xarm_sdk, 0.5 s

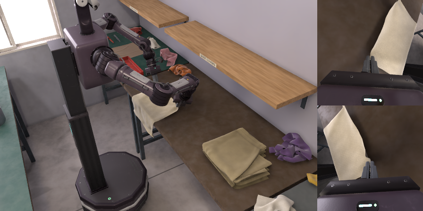R 477 -183 50, -4 53 -85, 90 -36 -27, 2. L 478 119 48, -4 -53 -85, -89 -36 27, 2. Base. Camera -248 -1514 1176, 33 74 -59, 89 -45 -7
right.set_servo_cartesian([477.4, -183.3, 50.4, -162.4, -27.4, 60.1])
right.set_gripper_position(13)
left.set_servo_cartesian([477.6, 118.9, 48.3, 162.2, -27.3, -59.9])
left.set_gripper_position(14)
base.move(0.0, 0.0, 0.0)

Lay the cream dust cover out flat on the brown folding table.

right.set_servo_cartesian([537.7, -183.4, 40.4, -160.2, -28.2, 51.4])
right.set_gripper_position(0)
left.set_servo_cartesian([538.1, 120.1, 38.4, 159.9, -28.2, -51.4])
left.set_gripper_position(35)
base.move(0.0, 0.2, 0.0)
